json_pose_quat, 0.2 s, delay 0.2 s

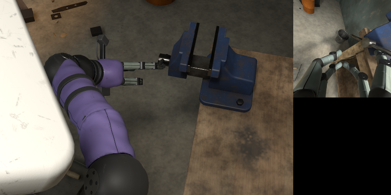R 44 685 887, 47 60 -65, 86 -15 49, 79, tips 18 -8 147, 18 87 140, -18 8 147, -18 -8 147. Camera 219 19 1740, -12 57 -81, 98 22 1
{"arm": {"position": [0.044, 0.685, 0.887], "rotation": [0.046, -0.632, -0.651, -0.418], "gripper": 0.079, "thumb": [0.018, -0.008, 0.147], "index": [0.018, 0.087, 0.140], "middle": [-0.018, 0.008, 0.147], "ring": [-0.018, -0.008, 0.147]}}

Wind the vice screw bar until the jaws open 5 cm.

{"arm": {"position": [0.047, 0.770, 0.893], "rotation": [0.043, -0.627, -0.654, -0.422], "gripper": 0.098, "thumb": [0.018, -0.008, 0.146], "index": [0.018, 0.108, 0.124]}}
